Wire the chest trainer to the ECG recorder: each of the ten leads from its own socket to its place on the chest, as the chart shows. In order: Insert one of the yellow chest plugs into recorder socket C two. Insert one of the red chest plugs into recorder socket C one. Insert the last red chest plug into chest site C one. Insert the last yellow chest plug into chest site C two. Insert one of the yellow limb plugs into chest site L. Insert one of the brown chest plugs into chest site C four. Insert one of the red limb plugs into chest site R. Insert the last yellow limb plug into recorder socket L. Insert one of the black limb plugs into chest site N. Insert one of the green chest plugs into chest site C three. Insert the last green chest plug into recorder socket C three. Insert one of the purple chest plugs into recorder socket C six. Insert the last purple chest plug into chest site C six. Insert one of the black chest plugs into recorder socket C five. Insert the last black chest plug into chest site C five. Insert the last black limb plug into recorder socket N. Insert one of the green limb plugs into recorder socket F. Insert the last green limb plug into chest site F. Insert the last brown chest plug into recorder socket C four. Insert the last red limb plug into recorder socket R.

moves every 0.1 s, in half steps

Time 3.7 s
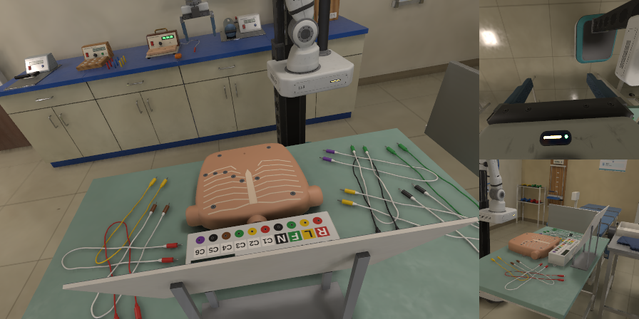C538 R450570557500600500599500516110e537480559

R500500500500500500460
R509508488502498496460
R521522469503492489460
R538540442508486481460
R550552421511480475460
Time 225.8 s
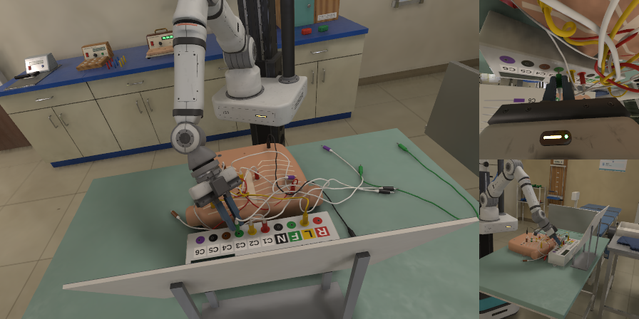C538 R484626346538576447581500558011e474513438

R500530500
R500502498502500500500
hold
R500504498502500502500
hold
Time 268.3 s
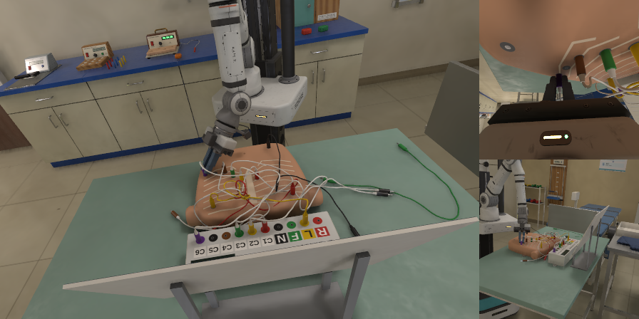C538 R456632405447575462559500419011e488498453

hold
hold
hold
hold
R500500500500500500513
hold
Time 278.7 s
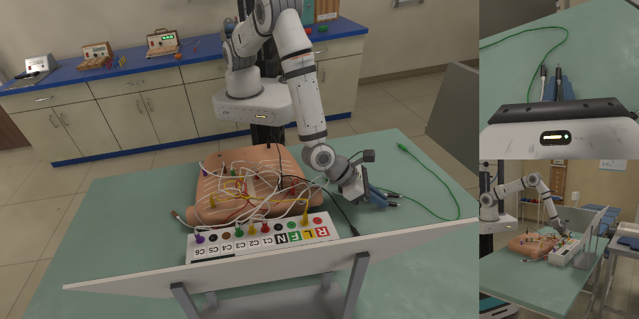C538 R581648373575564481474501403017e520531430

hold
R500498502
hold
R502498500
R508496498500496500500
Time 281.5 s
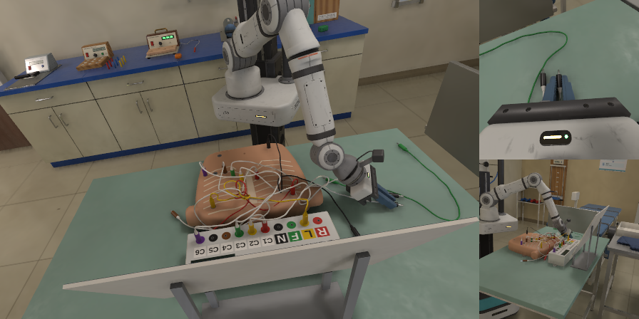C538 R586648372574564478470501404011e524532430

R500478502
R500452500
R500416500
R494396498498498500500
R472390493486490506500
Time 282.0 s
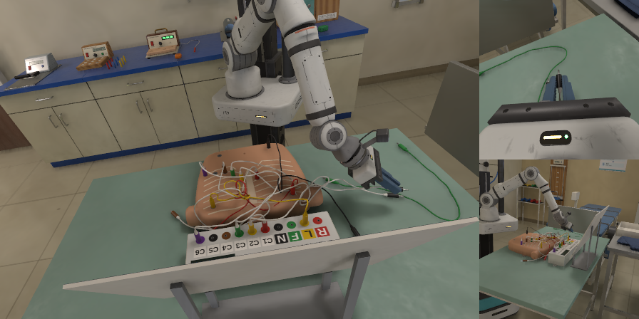C538 R585630371574564478471499404011e521521436

R446398485472484513500
R421414480460478519500
R409430476455474525500
R401444477453472527500
R399454475453470529500
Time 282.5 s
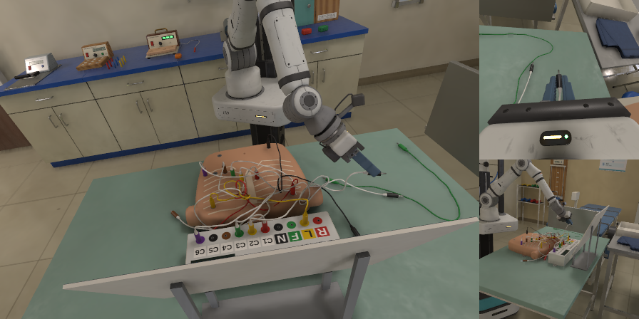C538 R564611366567567468496461408011e509505446

R397462475455470531500
R395468475455470535500
R391474475457470537500
R391478475459470537500
R389482475461470537500
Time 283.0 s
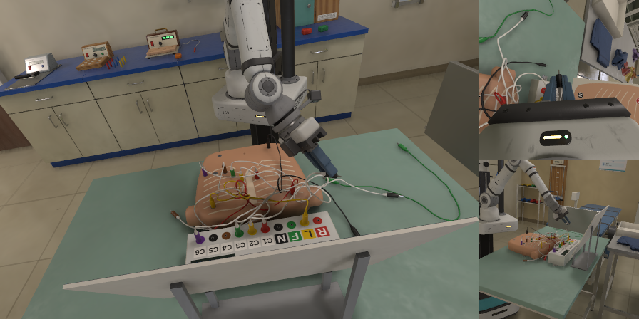C538 R536604359555572458535434434011e498499451

R389486475461470541500
R389488475463468543500
R391492477467468543500
R389494477469468545500
R391492477469468545500
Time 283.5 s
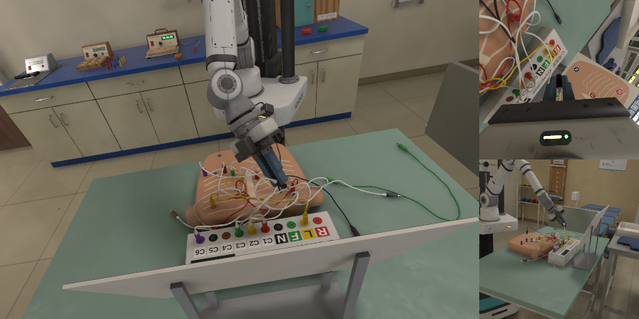C538 R508602353541575448573439470011e488497454

R393490477471466547500
R395492477473466549500
R395494479475464549500
R397494481477464549500
R399500481479464551500
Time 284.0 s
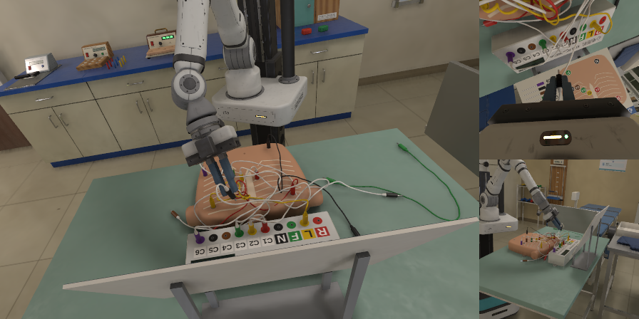C538 R481600348527577442596473509011e480497454

R408512482481466548500
R428536486485474538500
R450558491491482526500
R474582497
R492592498498496506500
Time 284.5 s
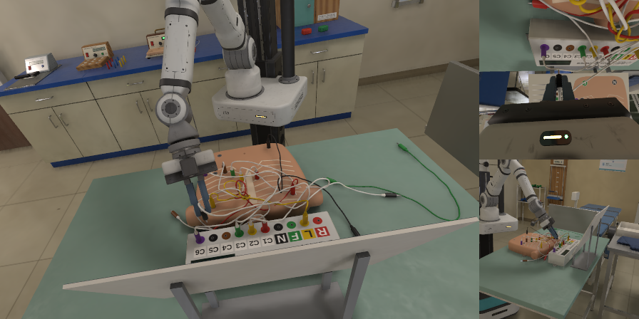C538 R467613345519577439596498527011e473504448

R500582500
R502560502
R500532502
hold
hold
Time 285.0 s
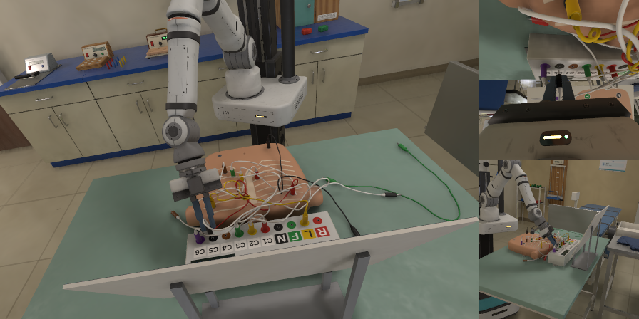C538 R467624345518576438596499527011e472510441

hold
hold
hold
hold
R502504500
R502508500
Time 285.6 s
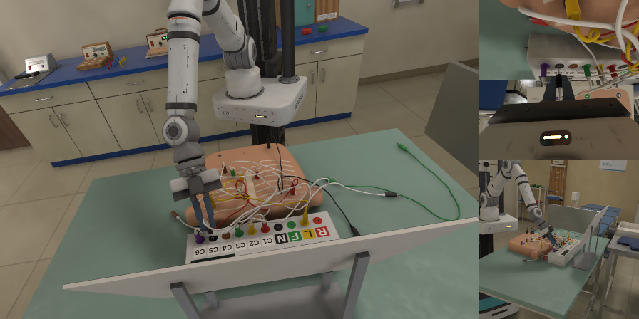C538 R467624345518576438596499527011e472510441

R502510500
R502510500
R502510500
R500510500
R500512500
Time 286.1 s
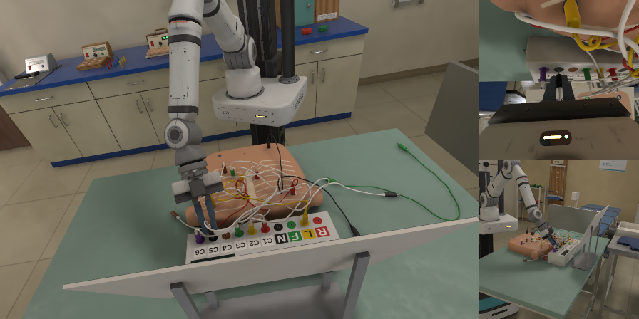C538 R468626345518576438596500527011e472511440

R500516500
R502518498
R502518498
R502516498
R502520498
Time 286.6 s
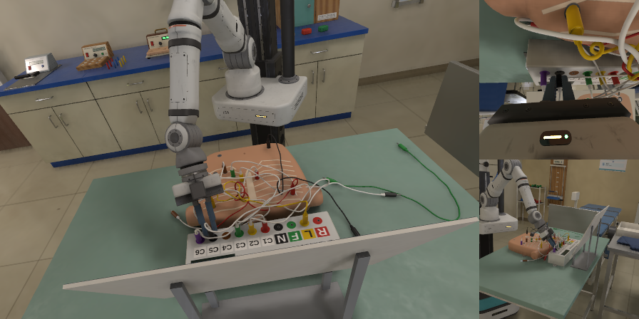C538 R468628345518576438596500527011e471513439

R502522498
R502524498
R502518498
hold
R502512498
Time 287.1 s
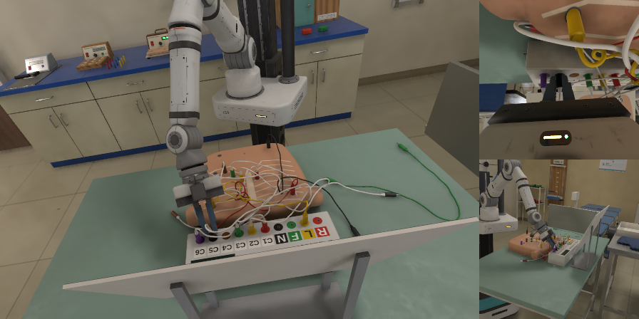C538 R468629345518576437596500527011e471514438

R502508498
R502502498
R502500498
hold
hold
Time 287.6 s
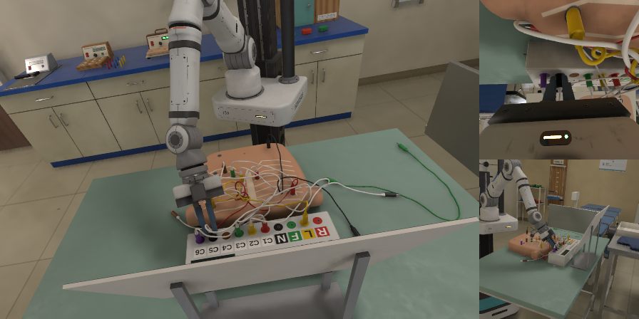C538 R468629345518577438596500527011e471513439

R502500498500500500513
hold
hold
hold
R500498502
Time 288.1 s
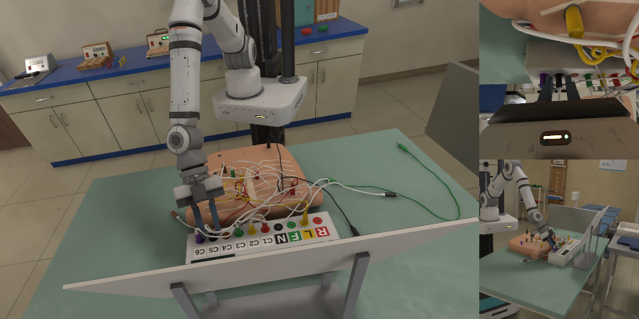C538 R468630344518577438596500527024e471513439

hold
R498494504
R494478516
R491456534
R485432554
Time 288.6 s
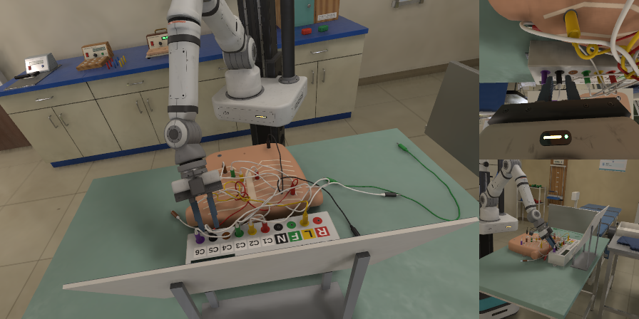C538 R467625348518577438596500527024e471509442

R486420566502502496500
R498422566504506490500
R519436558506512482500
R549458543511520470500
R575474532515528460500
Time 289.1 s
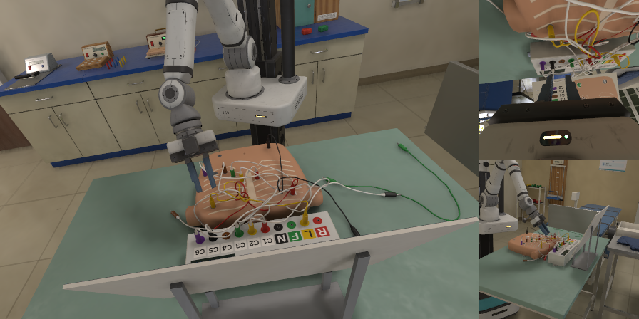C538 R469608363522576439597487519024e474495458

R589488524519534454500
R597492520521534451500
R597496520523532451500
R598496517525532451500
R598498517527532453500
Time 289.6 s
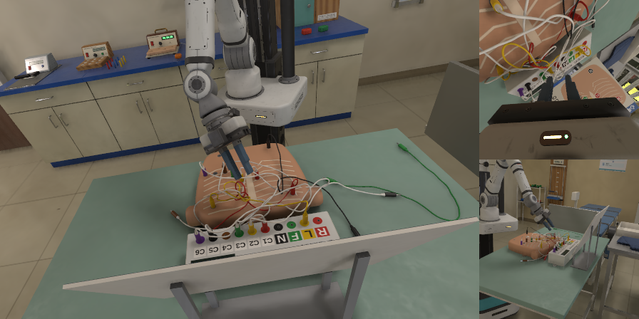C538 R493606368537575445584448485024e481492461

R600500517531532453500
R598500517533530455500
R601498519533530457500
R601498519535530459500
R601500519537528459500
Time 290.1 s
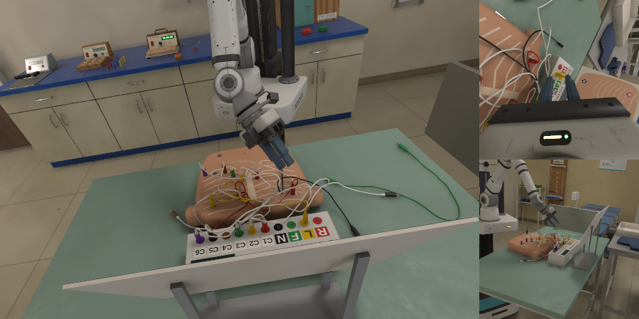C538 R519606373551573455551432447024e489493460

R598504517539528461500
R598506517541528463500
R598508517543528465500
R596512518545528465500
R594518518547528469500
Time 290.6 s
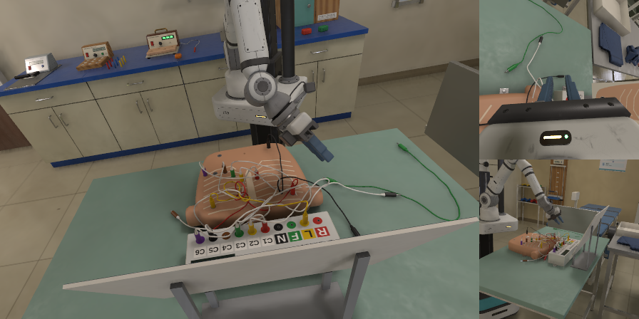C538 R544608377564569467513447416024e498496456

R592522518549526471500
R590528518551526473500
R588536516551526475500
R584552514549524479500
R574568510540520483500
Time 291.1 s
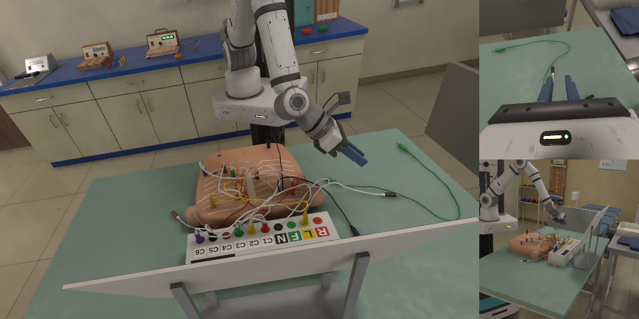C538 R567616382573565481484490402024e508504447

R552586505524512489500
R534590499
R522578497
R516556498
R508528498
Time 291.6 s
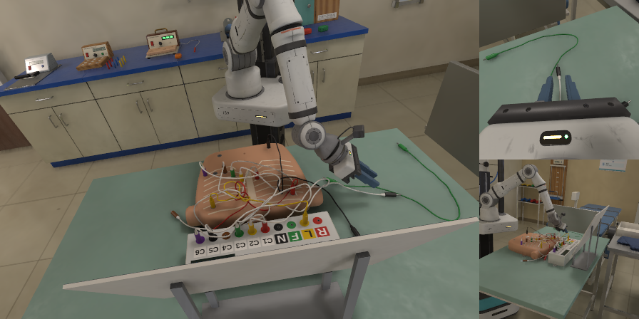C538 R577636382575564484479501402024e516519436

hold
hold
hold
hold
R526510497500496500500
R550522493500492500500
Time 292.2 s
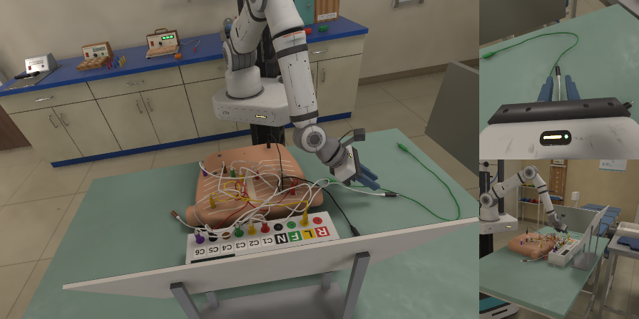C538 R578637381576564485479501402024e518521435

R560538492500490500500
R548542493500492500500
R528536497500494500500
R512524498
R502514500
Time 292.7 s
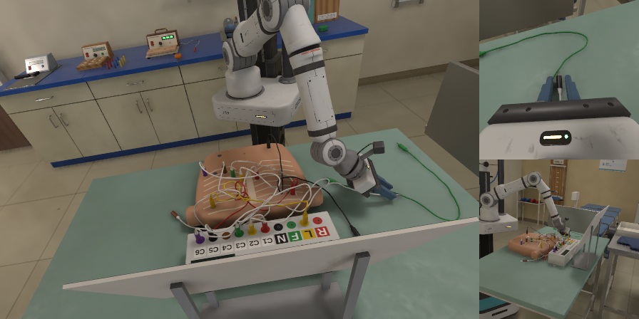C538 R588646380576564490486501401024e524530431

R500508500
R500506500
hold
hold
R500506500500502502476
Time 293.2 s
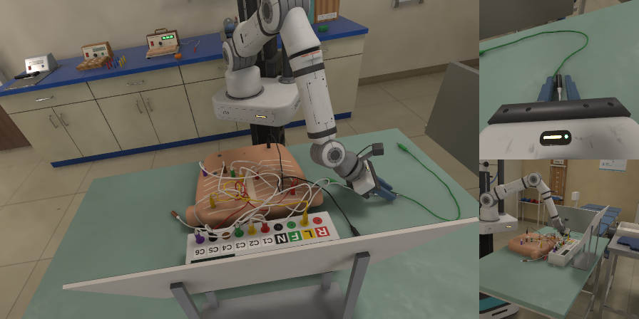C538 R588647380576564490486501401024e524531431

hold
hold
hold
hold
hold
hold
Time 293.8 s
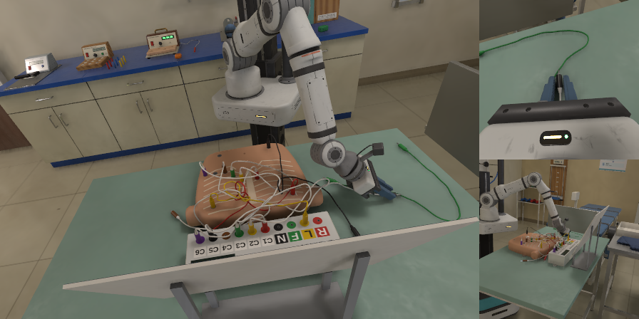C538 R588647380576564489485501401013e524531431

hold
hold
hold
hold
hold
R500482498
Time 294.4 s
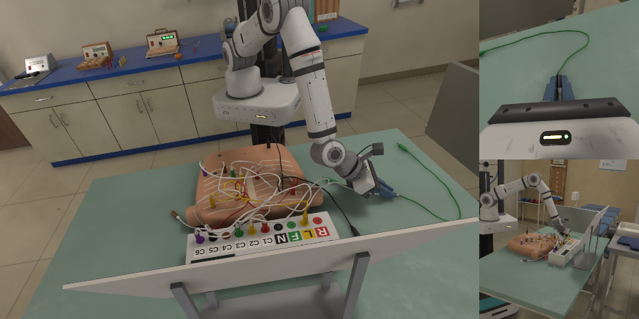C538 R588647380576564489485501401011e524531431

R500456498
R500418500
R498392502498498500500
R492376502488492500500
R484372506476484501500
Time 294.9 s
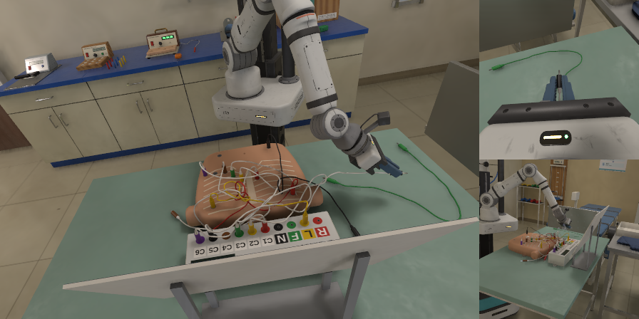C538 R587623380576564488488495401011e521516440

R478370511464480503500
R474374513456476505500
R472378513450474505500
R470382513448474505500
R470386513448476507500
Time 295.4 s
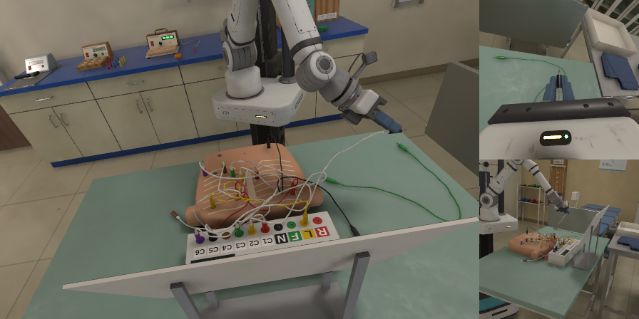C538 R580592383577560478510455411011e511496458

R466388513446476509500
R462392513444476509500
R454396513444476511500
R446402515444480515500
R438410516442482517500
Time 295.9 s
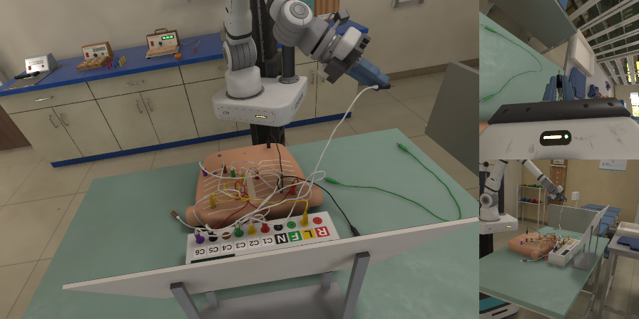C538 R569565387576554465531421447011e501484479

R424422518444484519500
R410434516447486523500
R396450519451492527500
R385466521453496529500
R377478521457500531500
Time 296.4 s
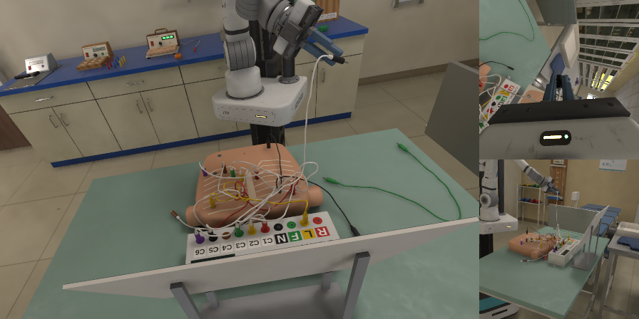C538 R543552392569550447552416489011e492478501

R373486521461502533500
R373492521465502537500
R371498521467504539500
R368502519471506541500
R369504521473508541500
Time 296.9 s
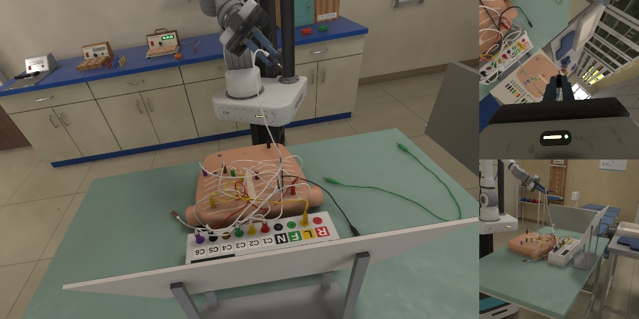C538 R510550397551551430577437510011e491477518

R369512521477508543500
R371522521481506544500
R376544519487502546500
R388564519495496546500
R404588516503490544500
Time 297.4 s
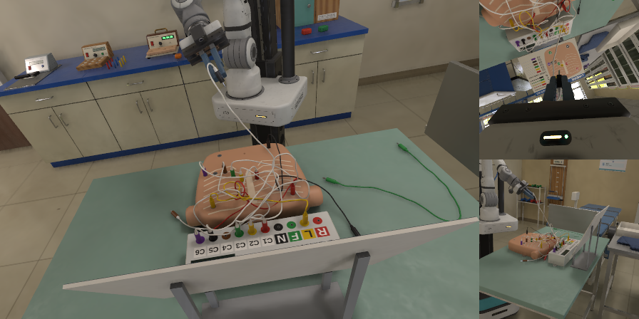C538 R480560403530556423595472517011e493478521

R422606516509486540500
R440620514513480534500
R454628511517476530500
R464632511517474524500
R468630511515474520500
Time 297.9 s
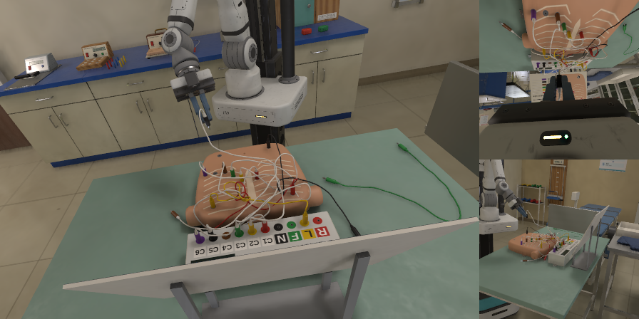C538 R467591406527572436594495534011e483478499

R476626509510478514500
R482622506508484510500
R492616504504492506500
R496606502
R498584502500500502500
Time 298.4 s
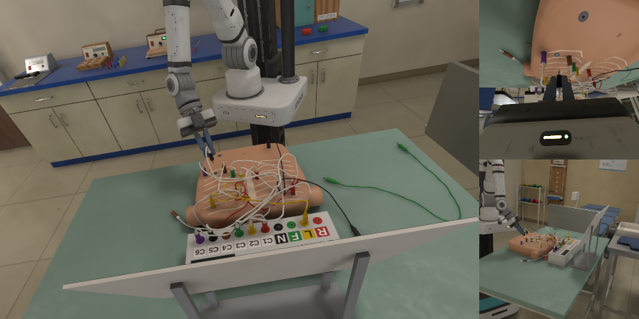C538 R464621407529576442590499543011e466489473

R500560500
R500530500500500502500
hold
hold
hold
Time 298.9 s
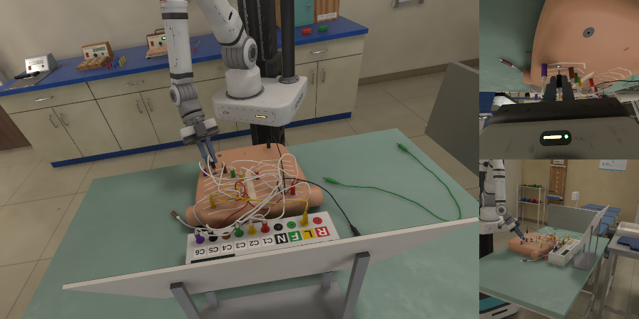C538 R463626406528576442590500543011e462493467

hold
hold
R500504500
R500508500
R500510500
R500510500
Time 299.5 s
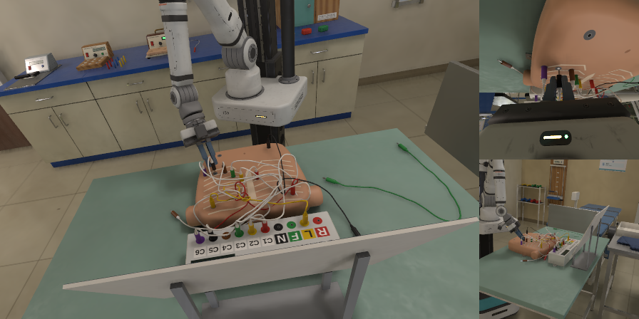C538 R463628406528576442590500543011e461494465

R502510500
R502512500
R500512500
R500514502
R502516500
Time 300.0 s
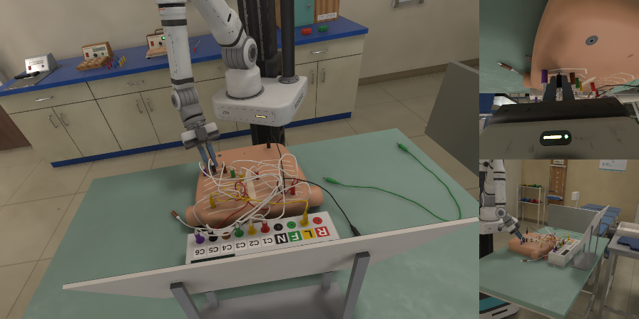C538 R463630406528576441590500543011e460496463

R502516500
R502514500
R502516500
hold
R502512500
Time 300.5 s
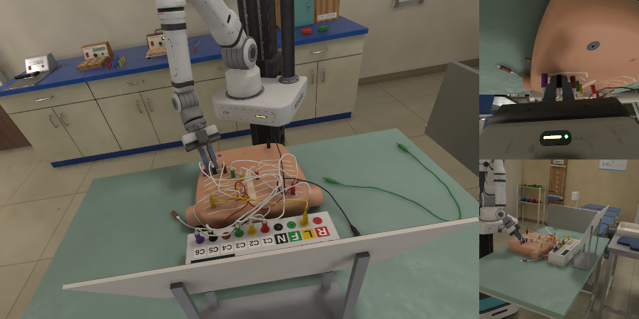C538 R463632406528576441590500543011e459498461

R502506500
R502502500
hold
R502500502
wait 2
R502498502502500500510
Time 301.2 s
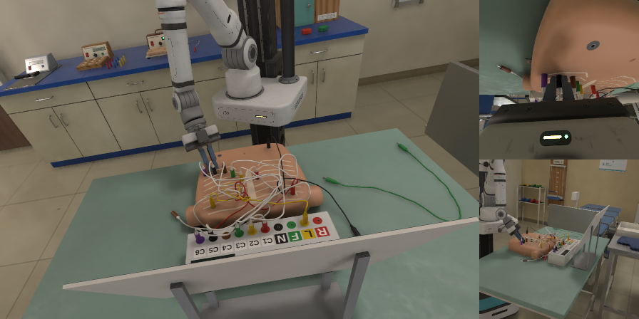C538 R463632406528576442590500543011e459497462

R502498502502500500505
hold
R500500500500500498500
R496492506
R491474520
